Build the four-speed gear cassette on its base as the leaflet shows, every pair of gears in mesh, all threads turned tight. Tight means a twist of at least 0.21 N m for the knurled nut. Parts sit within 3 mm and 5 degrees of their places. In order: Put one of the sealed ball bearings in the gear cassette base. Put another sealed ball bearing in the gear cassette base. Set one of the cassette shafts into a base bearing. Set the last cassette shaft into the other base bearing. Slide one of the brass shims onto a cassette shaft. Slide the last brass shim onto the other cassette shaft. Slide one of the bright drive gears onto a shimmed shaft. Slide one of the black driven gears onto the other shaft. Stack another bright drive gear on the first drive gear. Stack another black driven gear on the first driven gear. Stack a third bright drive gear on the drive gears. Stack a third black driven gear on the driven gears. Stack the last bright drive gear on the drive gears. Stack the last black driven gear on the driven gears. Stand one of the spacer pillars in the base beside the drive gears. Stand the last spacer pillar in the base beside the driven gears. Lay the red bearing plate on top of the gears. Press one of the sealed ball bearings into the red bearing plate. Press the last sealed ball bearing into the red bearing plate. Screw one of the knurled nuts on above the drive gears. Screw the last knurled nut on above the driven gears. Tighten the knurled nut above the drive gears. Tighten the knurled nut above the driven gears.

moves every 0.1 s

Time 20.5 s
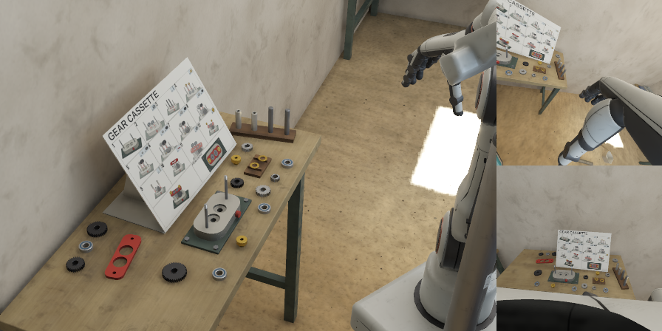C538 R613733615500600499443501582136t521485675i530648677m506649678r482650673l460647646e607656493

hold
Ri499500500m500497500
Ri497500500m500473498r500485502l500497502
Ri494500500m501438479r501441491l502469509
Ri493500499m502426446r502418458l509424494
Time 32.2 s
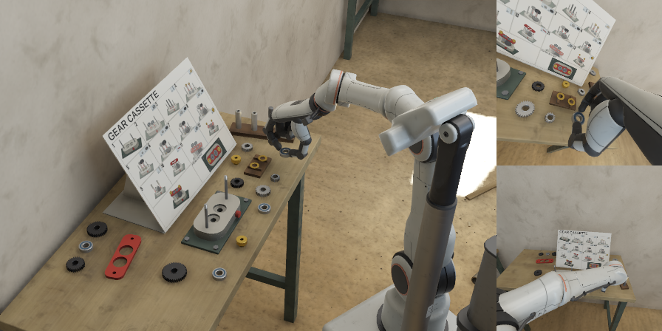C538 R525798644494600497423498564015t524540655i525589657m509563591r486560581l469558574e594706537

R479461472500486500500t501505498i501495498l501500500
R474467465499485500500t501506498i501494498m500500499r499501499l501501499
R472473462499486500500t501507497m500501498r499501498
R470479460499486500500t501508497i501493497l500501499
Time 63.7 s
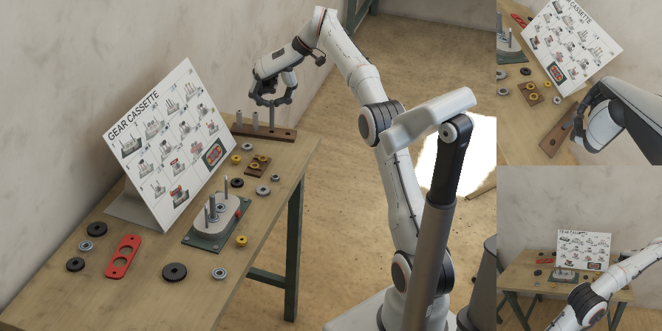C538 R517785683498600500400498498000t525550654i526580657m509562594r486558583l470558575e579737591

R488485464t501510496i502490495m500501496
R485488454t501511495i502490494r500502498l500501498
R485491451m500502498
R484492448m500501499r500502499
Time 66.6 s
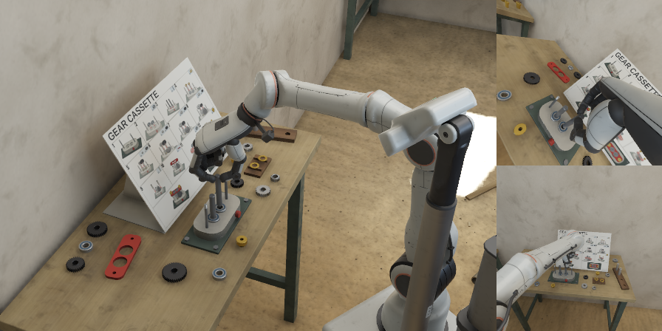C538 R480782592500600500400500498001t525550654i526580657m509564589r486560580l469559572e592706531

hold
hold
hold
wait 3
R501501498500499501500
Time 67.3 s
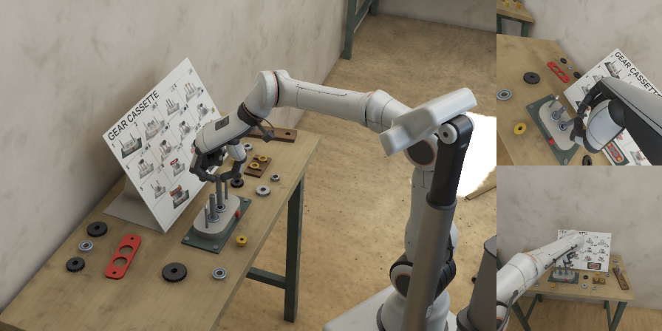C538 R481782592499600500400499498001t525550654i526580657m509564589r486560580l469559572e592706531

R502504497501499502500
R502506498
R501506499500500501500
R501511500
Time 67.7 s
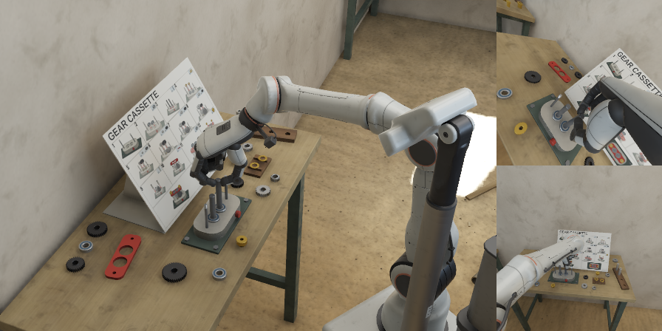C538 R481785592498600501400498497001t525550654i526580657m509564589r486560580l469559572e592706531

R502514500
R501511500
R501506500
R501502500
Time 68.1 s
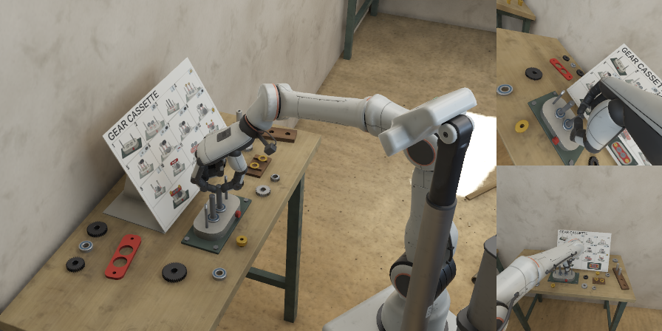C538 R481790592498600500400498497001t525550654i526580657m509564589r486560580l469559572e592706531

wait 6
Rt500505498i501494497
R501499500t501500500i500499500
Rt500499500i500501500
R501497500t500498500i500502500
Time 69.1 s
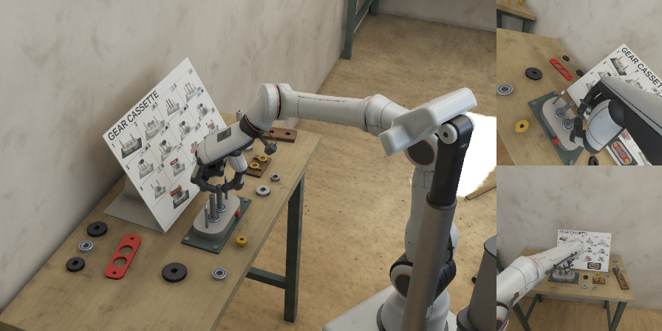C538 R481790592498600500400498497003t525549654i526582657m509564589r486560580l469559572e592706531

R501492500t500498500i500502500
R501487501t500497500i500503500
R504487507499500500500t500492500i499509499m500498506r500499502l501498504
R509490516498499500500t500494500m500499508r500497509l500498505
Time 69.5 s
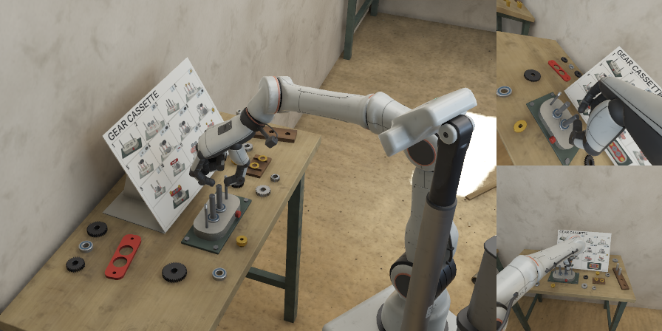C538 R482785594498600500400498497012t525543654i525589656m509562593r486559582l469558574e592706531

R515496530496499500500m500500508r500498508l501498508
R519502540495499500500m500500508r500499504l501498506
R522507547495499500500m500499507r500500503l500500504
R522511548494500499500m500499506r500500503l500500503
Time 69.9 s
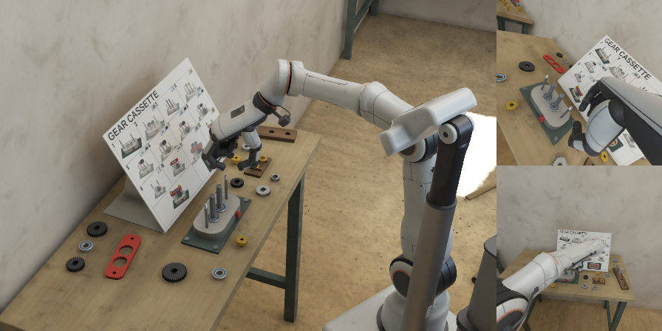C538 R490787611497600492400497495015t525541654i525592656m509562603r486557590l469556582e587707540

R522514548494500499500
R522517547494499499500r500500503l501500502
R522520546495499499500l501499501
R520523542495499499500
